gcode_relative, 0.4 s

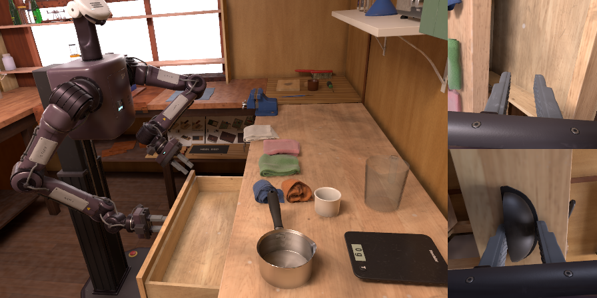R 306 -197 769, 100 -3 2, -2 0 100, 33. L 359 -27 911, 75 -15 -65, -66 0 -75, 27. Base. Camera 684 -1155 1514, -14 90 -42, 99 12 -7

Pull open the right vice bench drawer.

T1 G91 G1 X-10.0 Y0.4 Z0.0 A0.0 B0.0 C0.0 S0.4
